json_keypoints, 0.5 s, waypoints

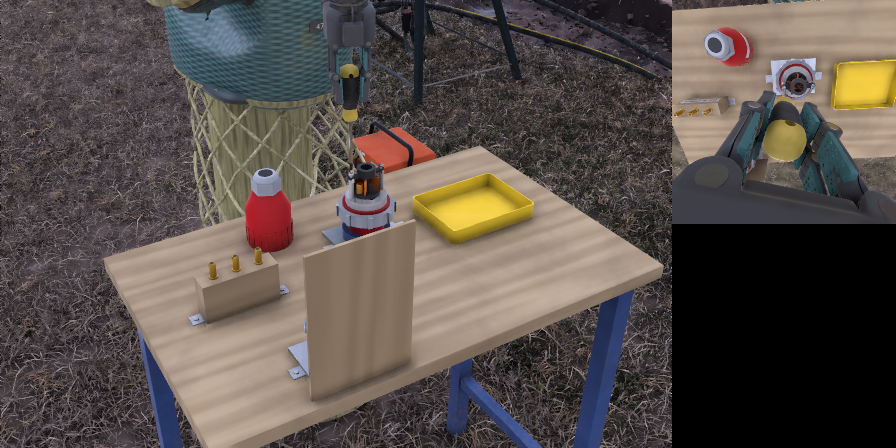R 612 -200 327, -1 1 -100, 41 91 0, 31. Base. Camera 1723 -943 913, -71 45 -54, 55 84 -2
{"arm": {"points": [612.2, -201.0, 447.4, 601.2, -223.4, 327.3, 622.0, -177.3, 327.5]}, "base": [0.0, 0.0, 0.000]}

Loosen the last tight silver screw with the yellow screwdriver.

{"arm": {"points": [613.4, -201.2, 447.8, 591.4, -202.5, 328.0, 632.7, -197.7, 327.6]}, "base": [-0.1, 0.0, 0.000]}
